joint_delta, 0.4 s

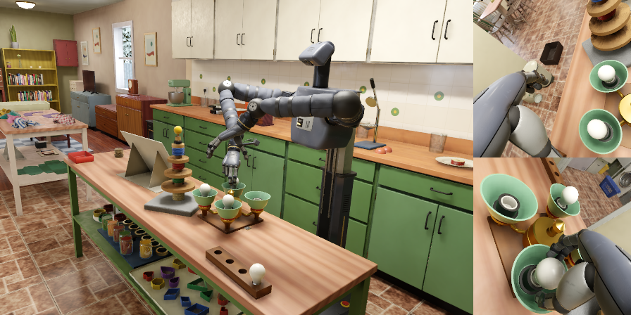R joints 103 33 -136 118 -142 24 -115, 444 -68 141, 0 -1 -100, 58 82 -1, 53, tips 15 12 125, 24 80 126, 6 81 125, -10 40 64, -22 39 58. L joints 107 47 -107 104 84 -49 28, 573 140 317, 0 0 -100, -83 56 0, 96, tips 15 22 117, 21 -116 118, 4 -117 119, -12 -117 116, -28 -112 97. Torso joints 743. Base. Camera 1110 1330 663, -42 -87 -26, -90 43 3

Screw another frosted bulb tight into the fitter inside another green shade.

R545469442468574380381475t500507500i500491500m500491500r500500501l500500501 L501499500500500499501500t501500500i500500500m500500500r500500500l500498498 B500500500
